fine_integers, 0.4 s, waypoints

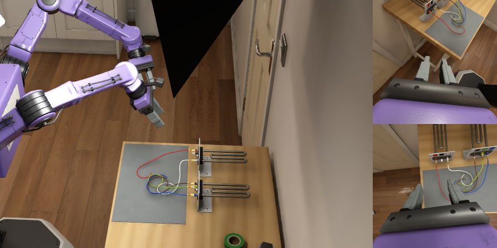R 628 21 996, 53 5 -85, 9 -100 -1, 60. L 570 266 945, 35 -66 -67, -88 -47 0, 28. Camera 729 -1536 2205, 0 78 -62, 100 3 3
62777,2129,99635,-29877,-1323,-8595,6022,57047,26593,94467,21796,-13064,9762,2763

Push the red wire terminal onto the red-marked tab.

done
